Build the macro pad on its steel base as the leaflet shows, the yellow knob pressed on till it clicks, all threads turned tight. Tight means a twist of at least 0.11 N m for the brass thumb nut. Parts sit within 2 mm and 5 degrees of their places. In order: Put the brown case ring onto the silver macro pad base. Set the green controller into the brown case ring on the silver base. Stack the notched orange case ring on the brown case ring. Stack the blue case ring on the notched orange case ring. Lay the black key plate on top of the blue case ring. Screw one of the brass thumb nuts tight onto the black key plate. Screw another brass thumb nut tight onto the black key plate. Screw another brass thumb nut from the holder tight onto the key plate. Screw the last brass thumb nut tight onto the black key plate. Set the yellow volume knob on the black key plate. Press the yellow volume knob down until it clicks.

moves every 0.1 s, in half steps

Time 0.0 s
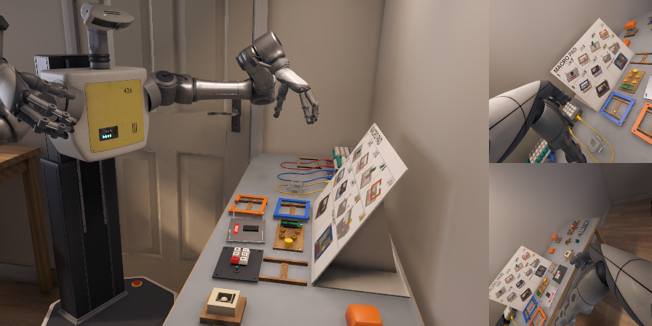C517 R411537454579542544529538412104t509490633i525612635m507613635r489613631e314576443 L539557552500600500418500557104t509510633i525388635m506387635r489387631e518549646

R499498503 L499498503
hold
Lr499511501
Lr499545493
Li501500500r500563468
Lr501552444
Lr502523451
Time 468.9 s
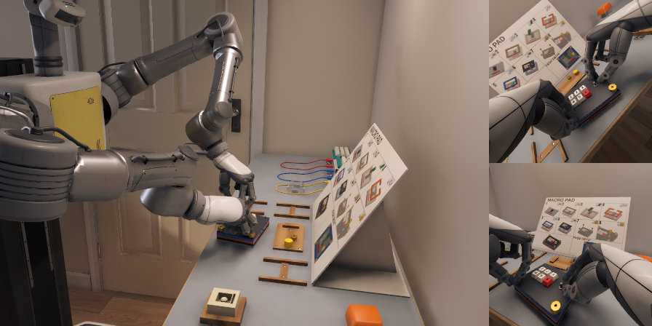C517 R500610466525580554597476490006t517540634i526561635m507562636r489544571e435543366 L497610496500600501409500542000t517457633i524449631m504434637r489453560e484498567

Lt500502499i501496501m500499500
Lt500502499i502494501
Lt500502499i502493502m500498500
Lt499506500i503488503m500495500r500500501
Lt498509501i503480505m501493500r500502505
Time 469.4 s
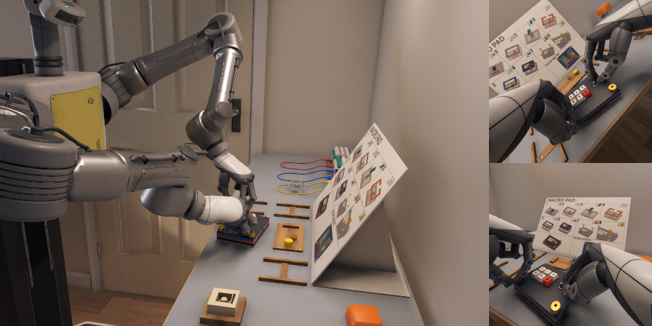C517 R500610466525580554597476490006t517540634i526561635m507562635r489544571e435542366 L497610496500600501409500542008t517462632i525446631m504431636r489453561e485499567

L504502498t498509502i503476506r500501505
Li501479504m502499499r500501506
L503492501i499494501m501501499r500501505
L507478501i499495501m501502499r500502505
L513466495497500497500t500499500i499497501m501503500
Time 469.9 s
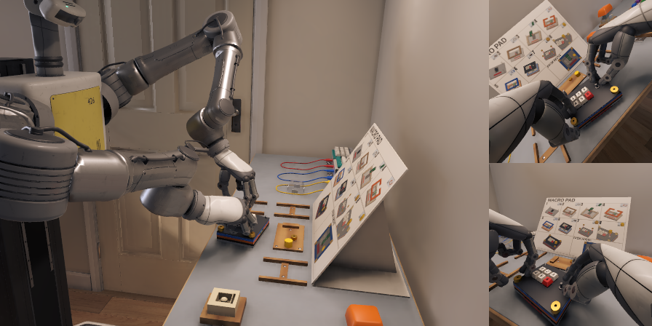C517 R500610466525580554597476491006t517540634i526561635m507562635r489544571e435542366 L498607496500600500409500541026t515470634i526426636m507429635r489456570e484497568

L517462489494502491500i499500500r500501502
L529468480489504483500t500498500i500504499
L546480469483506474500t500497499i500504499
L558492461482506471500t501488497i499508498m499505498r500500498
L563500457481506469500t500499500i500502500m500501500r500500501
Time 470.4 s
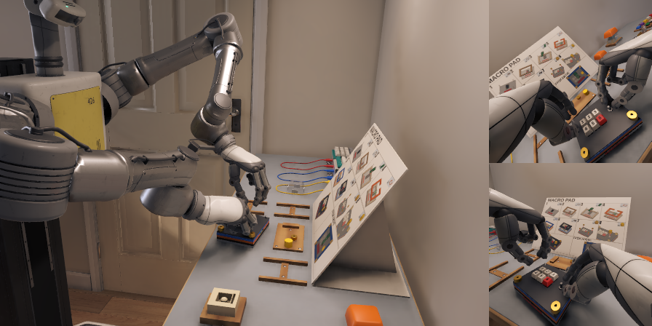C517 R500610466525580554597476490006t517540634i526561635m507562635r489544571e435542366 L509601488518598489413521544013t517462632i525432634m507434634r489457570e484498570

L567502453482508473500t500498500i500501500m500502500r500499500e523546487
L574504448487510479500t500491497i499505499m500506498r500499498e519538477
L581504444494510485500t499503501i500499500m500499500r500500501
Rm499503501 L583506443498508490500i500499501r500501501
L570508450500508494500i501497501m500495502
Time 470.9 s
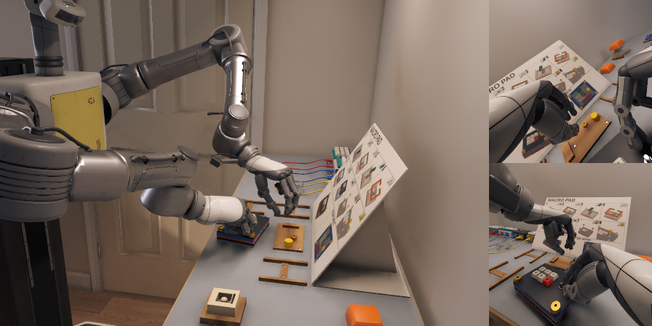C517 R500610466525580554597476491006t517540634i526561635m507563635r489544571e435542366 L528602474530593480421536549017t516465634i525432635m507433635r489457571e488507564

L550514464498506496500
L529514482498504496500
hold
Rt496478503 L504502498
hold
hold
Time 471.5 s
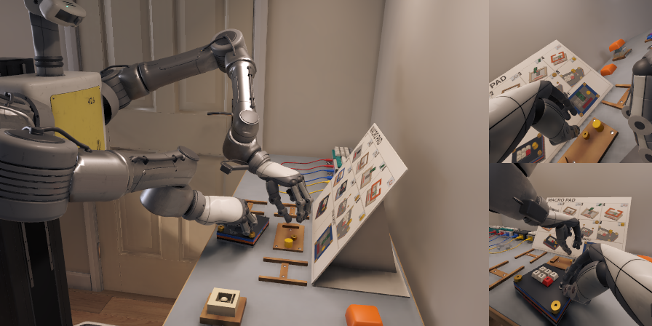C517 R500610466525580554597476491006t517540634i526561635m507563635r489544571e435542366 L533604471532592479423538551019t516467634i526432635m507432635r489457571e490510560

hold
hold
Rm499502502 L501502502
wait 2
L500502500
hold
L502502499501500502500
L503504501505500507500
L504508498510500515500
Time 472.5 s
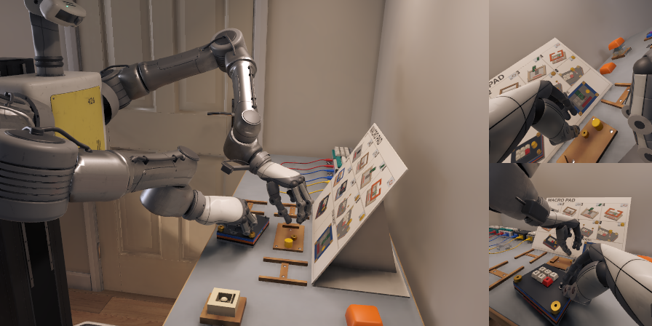C517 R500610466525580554597476491006t517540634i526561635m507562635r489544571e435542366 L533605471529594481422535552019t516467634i526432635m507432635r489457571e490510559

L504514498516500524500e483460447
L504516498518500529500
L506516498521500530500e476462430
L507512495518500529500e489488451
Rt496479504 L507510495514500524500e503512480
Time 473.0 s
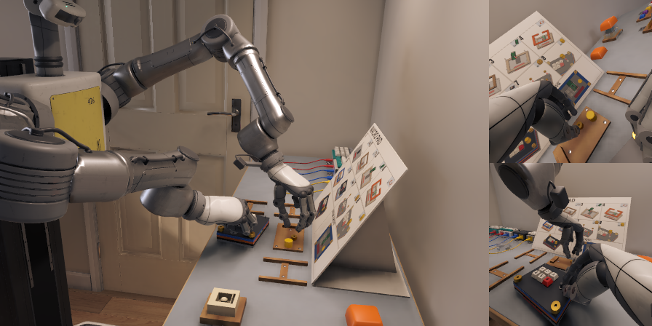C517 R500610466525580554597476491006t517540634i526561635m507562635r489544571e435543366 L534609470506600497417506555019t516467634i526432635m507432635r489457571e485501545

L506512498509500518500e511524500
L500522500
L498526501
Rt496478503m499501501 L500528500
L501526502e510526504
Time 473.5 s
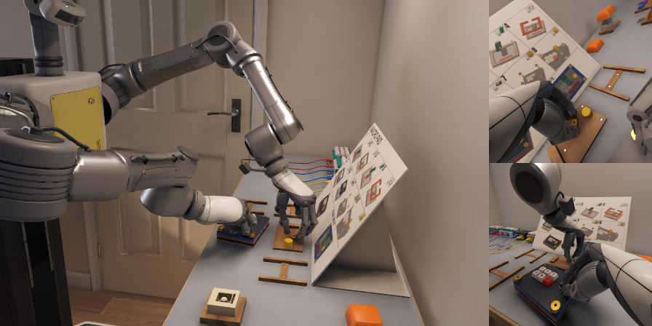C517 R500610466525580554597476491005t517541634i526561635m507563636r489544571e434542366 L534614470500600500416500555019t516467634i526432635m507432635r489457571e487506543

Rt496478502 L501518502e509522507
Le505512502
hold
Rt496479503
Lt500499500i500501500m500502500
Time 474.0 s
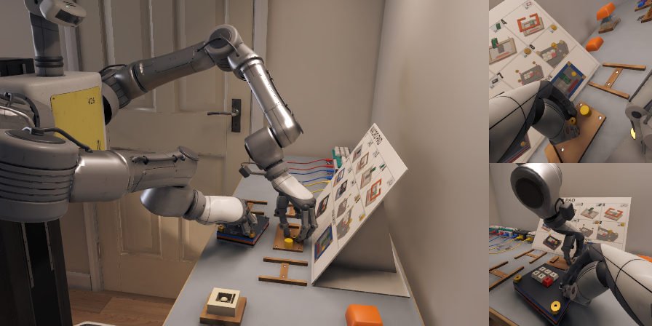C517 R500610466525580554597476491006t517539634i526561635m507562635r489544571e435542366 L534615470500600500416500555019t516467634i526432635m507432635r489457571e488508544

Lt501496500i500504500m500505500
Li500504500m500505500
Lt501496500i500505500m500505500
Lt501496500i500505500m500505500
Rt496480503 Lt500501500i500505500m500501499
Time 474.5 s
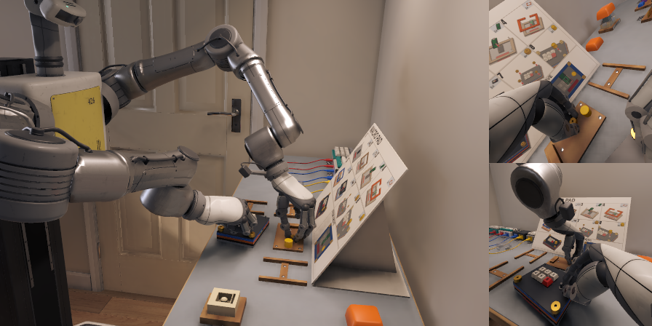C517 R500610466525580554597476491006t517539634i526561635m507562635r489544571e435543366 L534615470500600500416500555010t516463635i526438636m507438636r489457571e488508544

Li500505500m500500499
Lt501495499i499501500m500503499
Lt501489497i499501499m500506498r500499497
Lt501489497r500500497
Lt501490497i499503498r500500497
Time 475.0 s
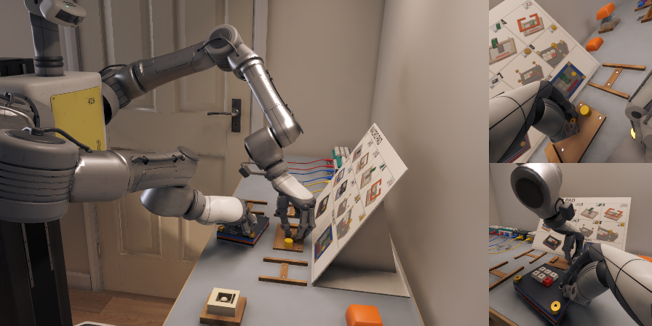C517 R500610466525580554597476491006t517539634i526561635m507562635r489544571e435543366 L534615470500600500416500555008t516462634i526439636m507438636r489456569e488508544

Rt497481504 Lt501492498r500500497
Lt501492498i499504499m499506498r500500497
Lt501491498r500500497
Lt501491498r500499497
L501500502
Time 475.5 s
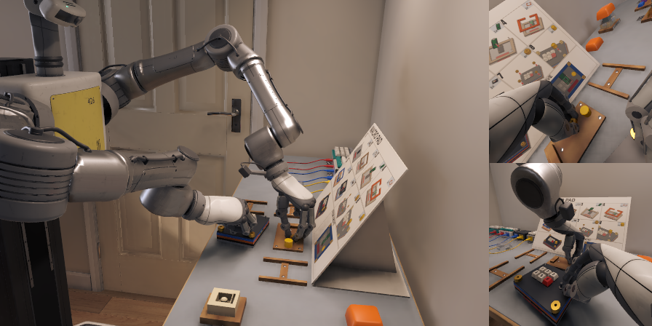C517 R500610466525580554597476491005t517541634i526561635m507563636r489544571e434542366 L534615470500600500416500555008t516462634i525439635m507438636r489456564e488508544

L501488502t501491497r500499497
Rt496479503 L501478502501498502500
L501476502500492500500t500491497r500499498
L501480502500482500500t500491497m500506497
L499480503500472500500t500492498r500498499e491484489
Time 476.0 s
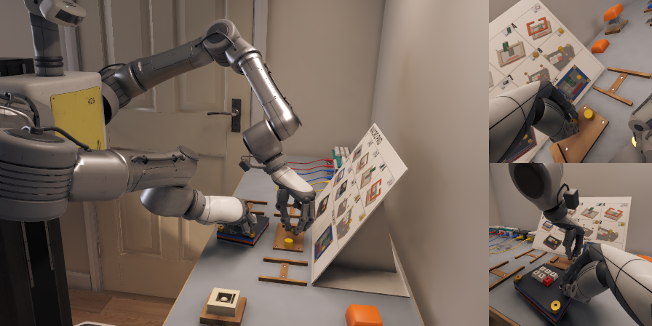C517 R500610466525580554597476491005t517541634i526561635m507563636r489544571e434542366 L534610470500600500412500547008t516462634i525439636m507438636r489454561e486504544

L498480505500464500500t500492498e492488486
Rm499500501 L496478506500460500500t500491497
Rt496478502 L492480507500460500500t500489496m500506497
L492482512501460502500t500488496i499504498m500507497
Rm499500500 L491482515501460502500t500488497
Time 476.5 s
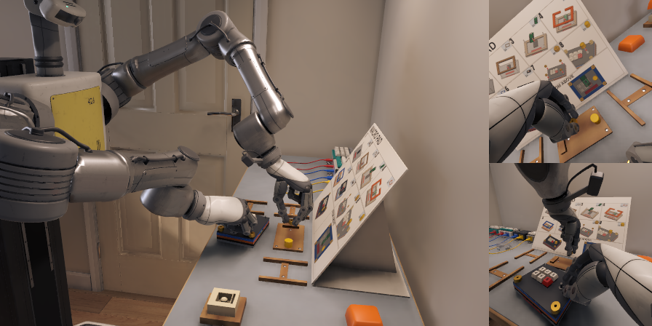C517 R500610466525580554597476491006t517539634i526561635m507562635r489544571e435542366 L532605472499600499401499514007t516462634i525439635m507438636r489453560e483499539

Rm499501501 L489486515502460499500t500489497
L486488514502460499500t500488497
L486490514501460502500t500488497
Rt496480503 L487490516501462502500t500488497
L486494519502462499500t500488496e488492475
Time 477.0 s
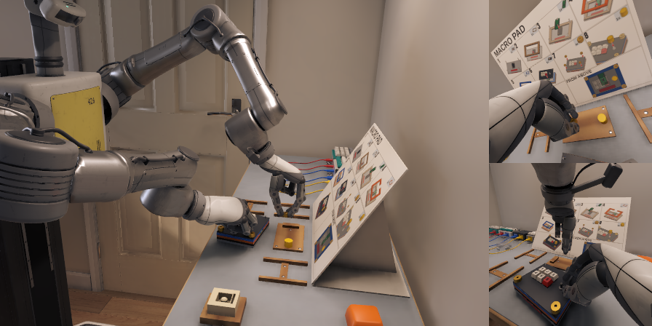C517 R500610466525580554597476491007t517539633i526561635m507562635r489544571e435543366 L528602476500600499402499480007t516462635i525439635m507438636r489453560e479496534

Rt497481504 L486494519502460499500t500488496e488494475
L486494519501460502500t500488496m499508496e491498478
Rm499502501 L486496519501460502500t500489496e495502483
L487498520500460500500t500489496
Rm499501501 L486498519500460500500t500489497
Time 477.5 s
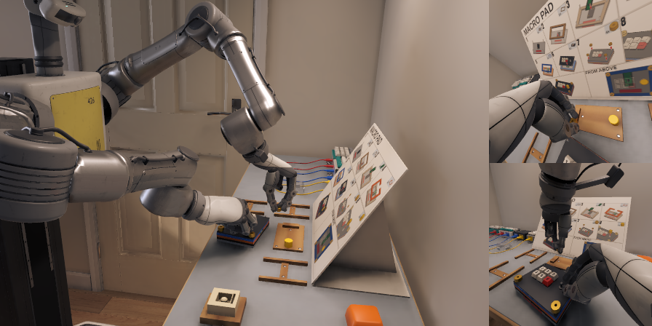C517 R500610466525580554597476491006t517540634i526561635m507563635r489544571e435542366 L524601481500600499415500447007t516462634i525439635m507439635r489453560e477494528

L486498519501460502500t500489497i500504499e509516501
Rm499500501 L486498519501460502500t500488497e513522506
L487500520501460502500t500488496e512520502
L486500519500462500500t500488496
L484502519500462500500t500488496
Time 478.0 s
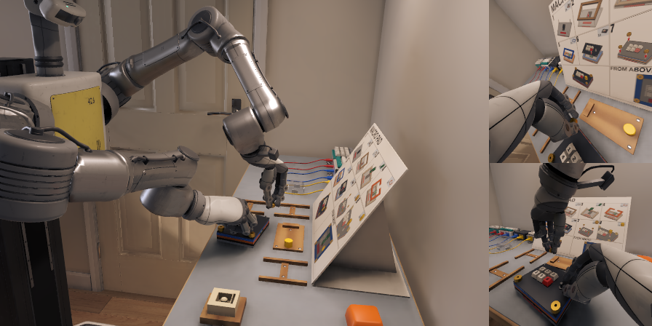C517 R500610466525580554597476491006t517540634i526561635m507563635r489544571e435542366 L520600485500600499439499421007t516462634i526439635m507439635r489453560e479497528

L484504519501460502500t500489497
Rm499500501 L486506519501460502500t500489497
L489510515501464502500t500489497
L494518511500474500500t500488496i499503499
L498522505500484500500t500488496
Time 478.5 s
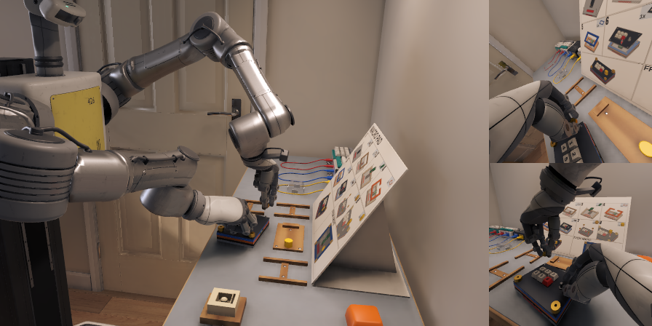C517 R500610466525580554597476491006t517540634i526561635m507562636r489544571e435542366 L517603489500600499465499406007t516462634i526439635m507439635r489453560e480501528

Rt496479503 L501516502t500488497
Lt500489497
Lt500489497
Lt500488496
L501502502t500488496
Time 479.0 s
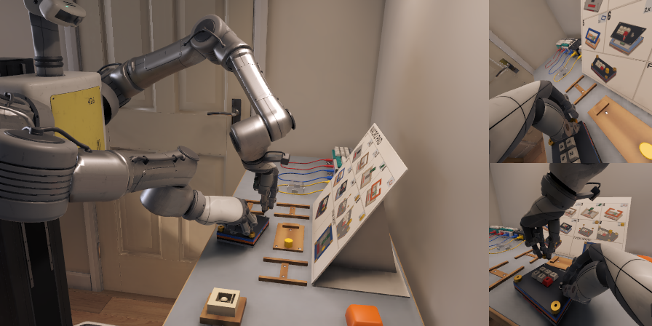C517 R500610466525580554597476491006t517540634i526561635m507562636r489544571e435542366 L517604489500600499466499406007t516462634i526439635m507439635r489453560e481502527

L501508502t500488496
L503514501t499489497
L503516501503500501500t499489497
Rm499500500 L503514501t499489497
L501508502t499488496
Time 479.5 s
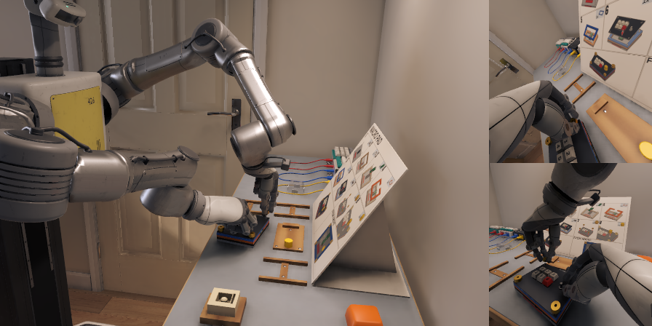C517 R500610466525580554597476491006t517540634i526561635m507563635r489544571e435542366 L518607489500600500466500406007t516462635i526439635m507439635r489453560e481504526

Lt499488496
Lt499488496
Lt499489497
L501502502t499489497
L501504502t499489497
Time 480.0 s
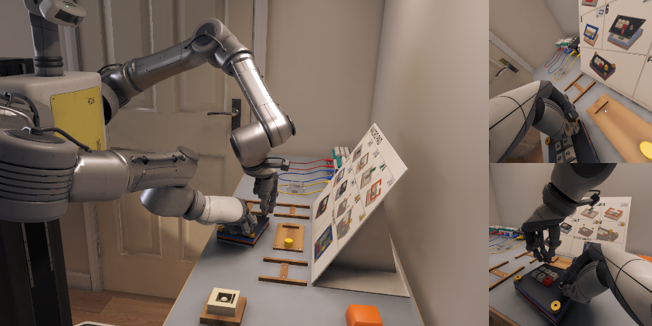C517 R500610466525580554597476491006t517540634i526561635m507563635r489544571e435542366 L517607489500600500466500406007t516462635i526439635m507439635r489453560e481505526

Rm499499501 L501508502499500498500t499488496
L501508502t499488496e510516509
Rm499499500 L501510502t499488496e513520512
L503508503t499489496
L503508501t499489496
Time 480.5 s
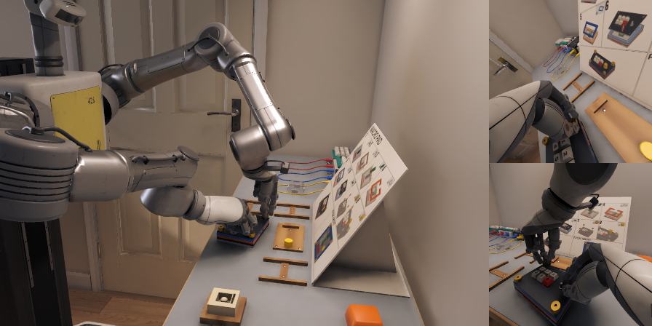C517 R500610466525580554597476491006t517540634i526561635m507562635r489544571e435542366 L518609489501600500466500406007t516463634i526439635m507439635r489453560e483507527

Lt499489496
Rt496478503 Lt499488497
L501502502t499489497
Lt499488497
L501502502498504501500t499486496i499504499m499509496
Rm499499500 L501504502500520500500t500479492i498508497m499512494r500501500
L501504502500540500500t500478492m499513494
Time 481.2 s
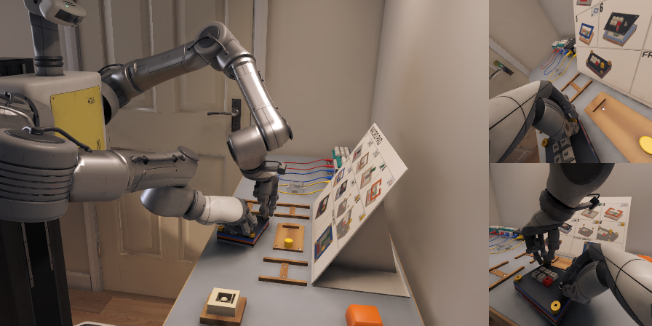C517 R500610466525580554597476491006t517540634i526561635m507562635r489544571e435542366 L518610489501600500458500409006t517462634i526440635m506439635r489453560e483507528

L500502500500566500500t501477491i498508497
Rm499498500 L501502502500588500500t500478491
L499502503500598500500t500478492m500513494
L499502503500600500500t500478492r500499500e494460548
L500502504500600500500t500478492
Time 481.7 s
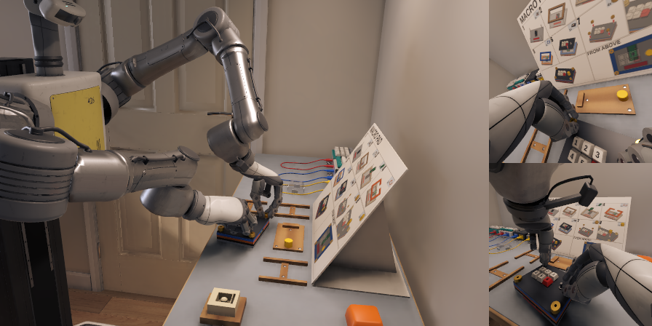C517 R500610466525580554597476491006t517540634i526561635m507562635r489544571e435542366 L517610489500600500406500466006t517461634i526440635m507439635r489453560e481497536

L500502504500600500500t500478492
L500502504500600500500t500478492
L500504504501596502500t500478492e505490571
L500504504498580501500t500478491
L502502504498554501500t499484494i499507498m499511495
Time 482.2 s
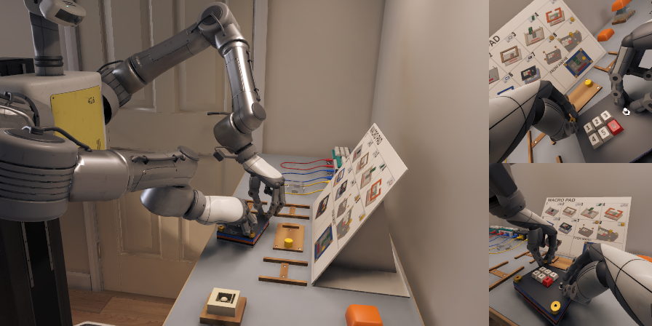C517 R500610466525580554597476491006t517540634i526561635m507562635r489544571e435542366 L517610489500600500410500543006t517461634i526439635m507439635r489453560e482493553

L501502502498508501500t500494498i500502499m500504498
Rm499499500 L503504501500464500500t500501500i499500500m501500500
L502504499501422502500i499499500m500499500e500510446
L502504499501394502500t500501500
L502502499500380500500i500499500m500500499
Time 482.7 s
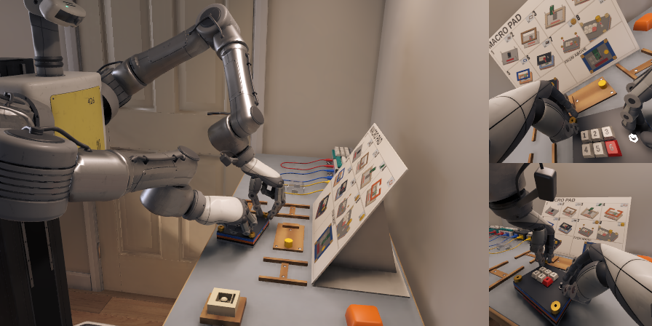C517 R500610466525580554597476491006t517540634i526561635m507562635r489544571e435542366 L517610489499600499400499493010t516463634i526437636m507437636r489453560e482494546

L502502499500378500500t500502499i500498499m500498499e499532416
L502502499502378499500t499504499i500496499m500496499
L502500499502380499500
L503500501501380502500t500502500m500498500
L504500500501378502500t500499501r500502505
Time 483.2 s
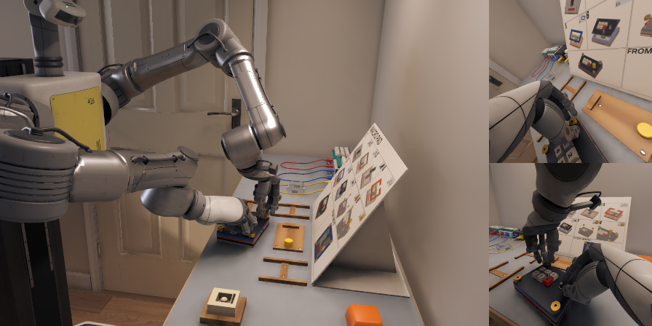C517 R500610466525580554597476491006t517540634i526561635m507562635r489544571e435542366 L518610489500600499456499410018t516467633i526433635m507433635r489453560e483505530

L503502501501378502500
L503502501500380500500t500500501i500500501m500501501r500503510
L503502503500380500500t500497500i500503500m500504500e520572496
L503502503500384500500t501495500i500504500m500505500
L501500502501404502500t501494500i500505500m500505500
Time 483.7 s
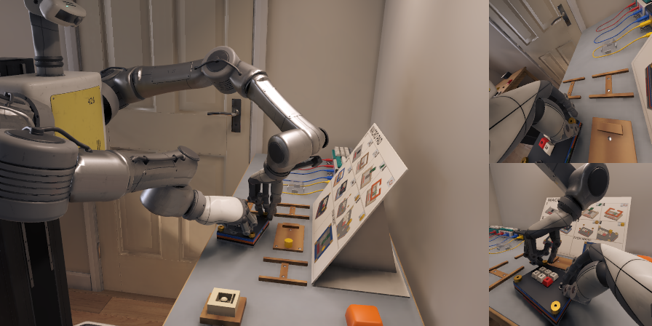C517 R500610466525580554597476491006t517540634i526561635m507562635r489544571e435542366 L518610489501600500554500416012t516463634i526436635m507435636r489457571e488522528

L501500502499432503500t501495500i500504500m500500499
L501500502498482501500t500500499i500505500m500500499
L500502500500532500500i500505500
L499500498500578500500i500505500
L499500498500604500500t500495499i499501499m500502499e477442475
